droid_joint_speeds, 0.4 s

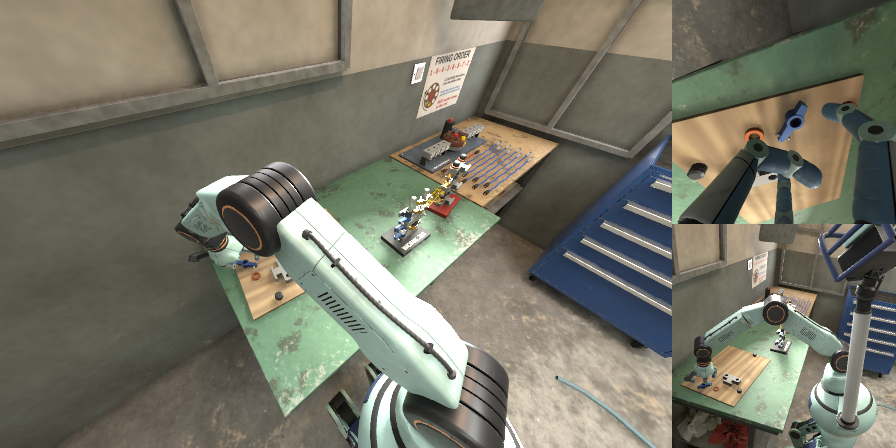R joints -20 44 77 -20 47 79, 577 162 61, 14 -16 -98, 67 -71 21, 77, tips 0 28 102, 48 28 147, -48 28 146. Torso joints 241. Base. Head -37 47. Camera 38 162 709, 55 -42 -73, -61 -80 0

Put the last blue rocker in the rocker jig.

[0.01, 0.12, 0.04, -0.05, -0.15, 0.05, 0.46, 0.000, 0.000, 0.000, 0.000, 0.000, 0.000, 0.000, 0.000, 0.000, 0.000, 0.000, 0.000, 0.000, 0.00, 0.00]
